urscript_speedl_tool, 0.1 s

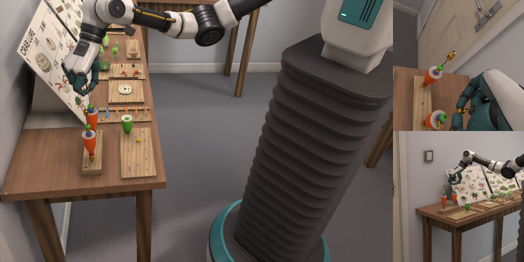R -247 508 764, 0 100 0, -37 0 -93, 1, tips 17 34 106, 18 56 108, 6 44 66, -10 40 59, -21 40 53. Base. Camera 691, 6 62 78, 100 -10 0

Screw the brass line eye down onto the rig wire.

speedl(in_tool([-0.007, -0.006, -0.001, 0.02, 0.01, 1.80]), a=5)
rq_move(254)
set_thumb([0.001, 0.009, 0.002])
set_index([0.000, 0.000, 0.000])
set_middle([0.001, 0.010, -0.018])
set_ring([0.000, 0.000, 0.000])
set_little([0.000, 0.000, 0.000])
set_base([0.000, 0.000, 0.00])
